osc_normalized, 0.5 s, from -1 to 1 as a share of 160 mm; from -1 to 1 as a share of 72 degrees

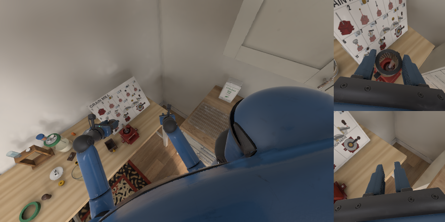R 514 -271 204, 72 -26 -64, -33 -94 0, 23. L 580 64 282, 66 -44 -61, -55 -83 1, 54. Base. Camera 110 -63 894, 51 -28 -82, -49 -87 -1

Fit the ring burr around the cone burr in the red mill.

[0.001, 0.000, 0.002, 0.000, 0.000, 0.000, 0.50, 0.106, -0.232, -0.416, 0.026, 0.025, -0.008, 0.05, 0.000, 0.000, 0.000]
